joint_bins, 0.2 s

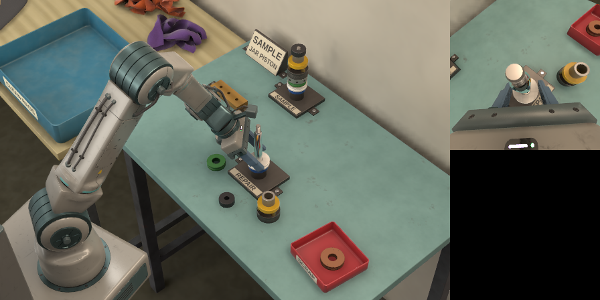R joints 35 31 29 121 -87 41 -55, 538 -196 74, 28 -52 -81, -88 -47 -1, 54. Torso joints 516. Camera -535 -872 1455, 55 40 -73, 56 -83 -4

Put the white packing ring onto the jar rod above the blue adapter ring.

130 131 131 128 125 130 130 103 128
